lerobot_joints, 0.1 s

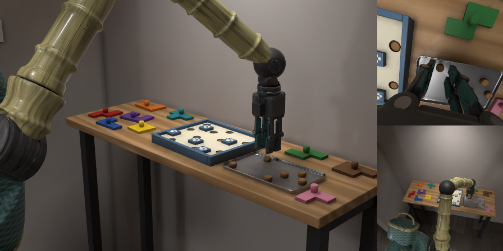R joints 144 1 -27 99 19 -48 -24, 724 -466 57, 1 -1 -100, -21 -98 1, 32. Torso joints 481. Base. Camera -530 -1276 597, 71 63 -31, 66 -75 -1
{"j1.pos": 143.7, "j2.pos": 1.4, "j3.pos": -26.6, "j4.pos": 99.1, "j5.pos": 19.1, "j6.pos": -48.3, "j7.pos": -23.7, "grip.pos": 28, "t1.pos": 480.9, "forward.pos": 0.0, "left.pos": 0.0, "turn_left.pos": 0.0}

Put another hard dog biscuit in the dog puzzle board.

{"j1.pos": 142.5, "j2.pos": 2.0, "j3.pos": -26.0, "j4.pos": 99.8, "j5.pos": 19.3, "j6.pos": -46.1, "j7.pos": -23.9, "grip.pos": 28, "t1.pos": 480.9, "forward.pos": -0.1, "left.pos": 0.0, "turn_left.pos": 0.0}
